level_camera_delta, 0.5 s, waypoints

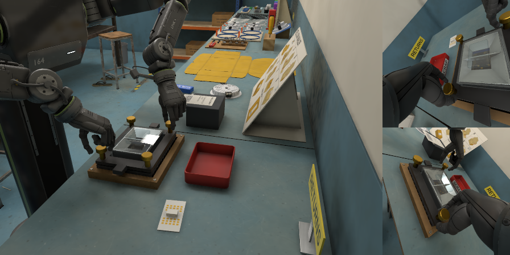R -228 399 635, -2 100 0, 96 2 27, 21, tips 12 16 104, 13 63 105, 5 36 62, -9 34 54, -18 33 48. L -65 397 769, 0 100 1, -44 -1 90, 20, tips 13 -16 104, 12 -62 105, 5 -36 62, -9 -33 54, -18 -33 48. Base. Camera 473, 0 47 88, 100 1 0

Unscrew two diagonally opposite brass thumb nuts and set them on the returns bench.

R502498499500576499499t500500500i500500500m500500500r500500502l500500501 L502499499500574500499t500500500i500501500m500500500r500499501l500500501 B500500500
